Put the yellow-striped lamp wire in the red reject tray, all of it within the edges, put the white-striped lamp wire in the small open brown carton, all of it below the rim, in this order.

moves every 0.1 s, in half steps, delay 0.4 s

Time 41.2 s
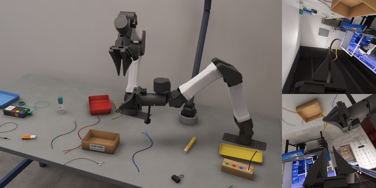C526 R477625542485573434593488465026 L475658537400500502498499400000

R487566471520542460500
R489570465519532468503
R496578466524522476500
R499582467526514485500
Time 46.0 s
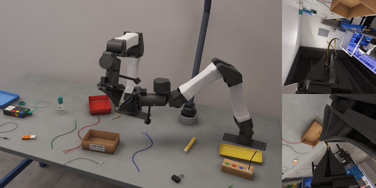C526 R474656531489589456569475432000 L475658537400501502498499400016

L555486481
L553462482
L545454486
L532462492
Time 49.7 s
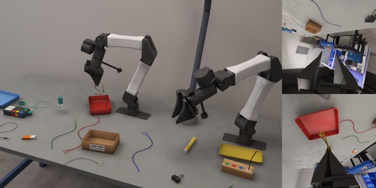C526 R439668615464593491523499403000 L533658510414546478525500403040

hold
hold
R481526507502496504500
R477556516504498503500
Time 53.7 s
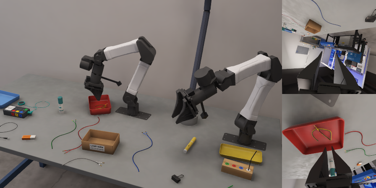C526 R440689614471596494524501403016 L533657510414546478525500403040

hold
hold
hold
hold
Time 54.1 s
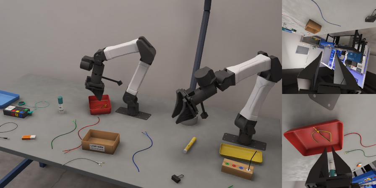C526 R442689614473596494524500403016 L533657510414546478525500403040

hold
hold
hold
hold
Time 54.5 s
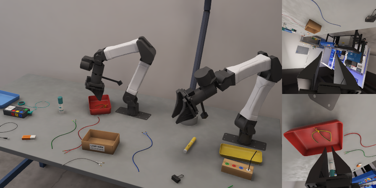C526 R442689614473596494524500403016 L533657510414546478525500403040

hold
hold
hold
hold
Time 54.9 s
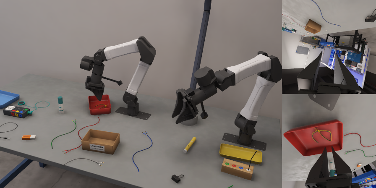C526 R442689614473596494524500403016 L533657510414546478525500403040

hold
hold
hold
hold
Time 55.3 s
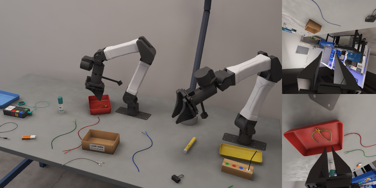C526 R442689614473596494524500403016 L533657510414546478525500403040

hold
hold
hold
hold
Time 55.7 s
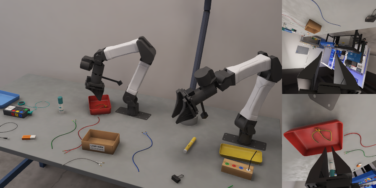C526 R442689614473596494524500403016 L533657510414546478525500403040

hold
hold
hold
hold
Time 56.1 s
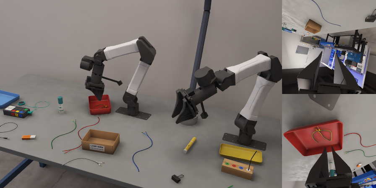C526 R442689614473596494524500403016 L533657510414546478525500403040

hold
hold
R487492475
R480496447501496502500
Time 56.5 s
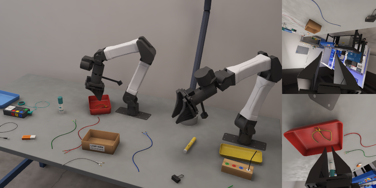C526 R442689614473596494524500403016 L533657510414546478525500403040

R474498410503494501500
R471500382502494499503
R468498368503496501500
R467496362503502501500
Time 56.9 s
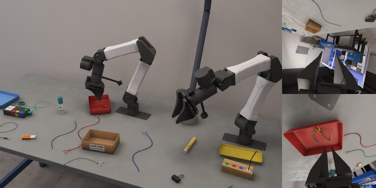C526 R442689613473596493525500403016 L533657510414546478525500403040

R464492356503504501500
R463492353503504501500
R463492353503504501500
R465494354504504498503
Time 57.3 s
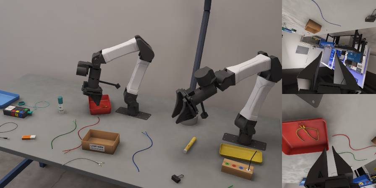C526 R441690598478597491535500406019 L533657510414546478525500403040

R472494357505502497500
R476496357504502495500
R484496360506500495500
R490498363507498492500
